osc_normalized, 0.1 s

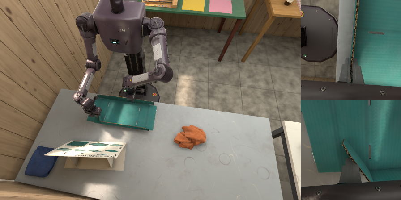R 503 -173 44, 0 0 -100, 0 100 0, 0. L 322 74 43, 4 0 -100, 100 1 4, 2. Base. Camera 924 356 1231, -46 -10 -88, -17 99 -3

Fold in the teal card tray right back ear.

[-0.024, 0.064, 0.003, 0.000, 0.000, 0.000, 0.99, 0.000, 0.000, 0.000, 0.000, 0.000, 0.000, 0.96, 0.000, 0.000, 0.000]
